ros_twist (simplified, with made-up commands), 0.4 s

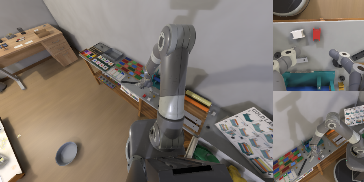R 523 10 105, 1 -1 -100, 75 67 0, 65, tips 0 -53 176, 30 122 160, 0 35 178, -30 125 157. Base. Camera 9 151 896, 54 -5 -84, -8 -100 0

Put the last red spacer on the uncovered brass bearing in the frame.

twist: {linear: {x: -0.048, y: 0.029, z: -0.047}, angular: {x: 0.02, y: 0.00, z: -0.02}}
gripper: {position: 0.041}
thumb: {thumb_x: 0.000, thumb_y: 0.034, thumb_z: 0.000}
index: {index_x: 0.000, index_y: 0.000, index_z: 0.000}
middle: {middle_x: 0.000, middle_y: -0.007, middle_z: 0.000}
ring: {ring_x: 0.000, ring_y: 0.000, ring_z: 0.000}
cmd_vel: {linear: {x: 0.000, y: 0.000}, angular: {z: 0.000}}
